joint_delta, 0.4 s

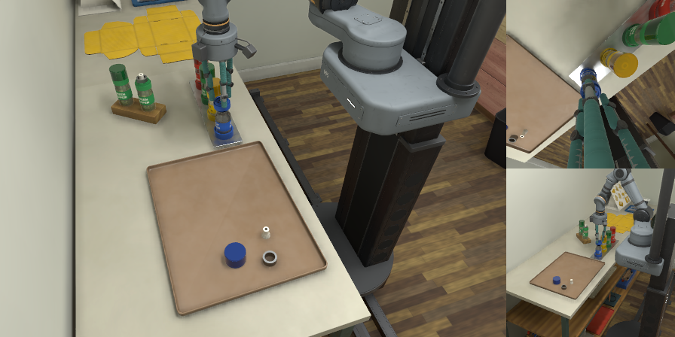R joints 74 -73 27 127 -8 30 -8, 400 -155 141, 0 -1 -100, 1 -100 1, 39. Torso joints 814. Base. Camera 588 718 766, -21 -67 -71, -95 31 0

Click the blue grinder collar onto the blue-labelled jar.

R504498520503507473507462 B500500500
